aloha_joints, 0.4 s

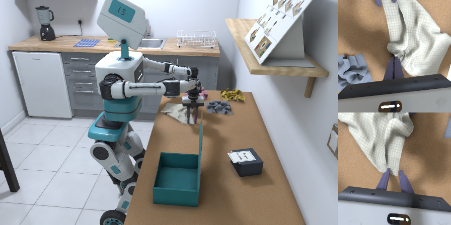R joints 93 -1 -107 74 98 -75 -27, 457 58 814, 0 0 -100, 98 18 0, 33. L joints 56 47 -57 108 71 -103 -31, 438 238 825, 0 0 -100, -99 -12 0, 2. Torso joints 312. Base. Camera 515 -1454 1673, -12 88 -47, 99 14 0
[0.985, 0.819, -0.992, 1.878, 1.232, -1.804, -0.548, 0.02, 1.628, -0.020, -1.862, 1.299, 1.713, -1.309, -0.464, 0.26, 0.312, 0.000, 0.000, 0.000]

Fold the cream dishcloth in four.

[0.985, 0.819, -0.992, 1.876, 1.232, -1.803, -0.551, 0.00, 1.626, -0.021, -1.868, 1.307, 1.702, -1.300, -0.454, 0.20, 0.312, 0.000, 0.000, 0.000]
